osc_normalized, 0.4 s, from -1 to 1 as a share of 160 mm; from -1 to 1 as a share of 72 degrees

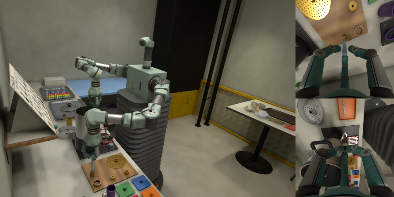R 392 -78 1025, 0 0 -100, -75 66 1, 8, tips 0 -11 146, 10 6 146, -12 6 146. L 565 276 905, 1 0 -100, -1 100 0, 22, tips 0 19 147, 17 -10 147, -17 -9 146. Base. Camera 909 1035 1573, -63 -69 -35, -77 63 12

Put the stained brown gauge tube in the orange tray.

[-0.006, -0.002, 0.086, 0.000, 0.000, 0.000, 1.00, 0.000, -0.008, 0.003, 0.009, 0.009, 0.004, -0.002, 0.009, 0.004, 0.000, 0.000, 0.000, 0.000, 0.000, 0.000, 0.68, 0.000, 0.000, 0.000, 0.000, 0.000, 0.000, 0.000, 0.000, 0.000, 0.000, 0.000, 0.000]
